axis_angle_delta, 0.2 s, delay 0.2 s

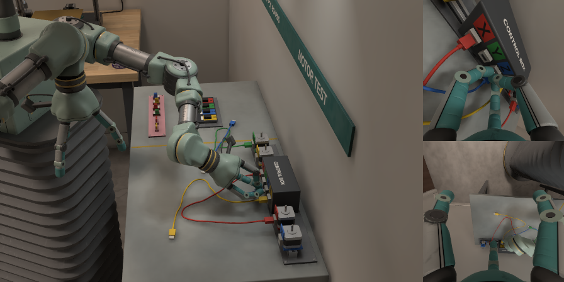R 381 -245 296, 0 0 -100, 0 100 0, 142, tips 0 -82 147, 71 41 147, -71 41 147. L 691 58 51, 73 35 -59, 53 26 81, 2, tips 0 -3 141, 12 0 144, -12 -2 144. Base. Camera 968 -1002 914, -30 78 -55, 93 36 -1

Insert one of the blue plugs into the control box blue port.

right position: 0.1 0.0 0.0; rotation: -0.94 -0.33 -0.13 0.1
left position: -0.9 -0.4 0.6; rotation: 0.29 0.95 0.07 0.6; gripper: 1.8; thumb: 0.0 2.2 0.5; index: 0.5 -0.7 0.2; middle: -0.5 -0.6 0.2
base: 0.0 0.0 0.0
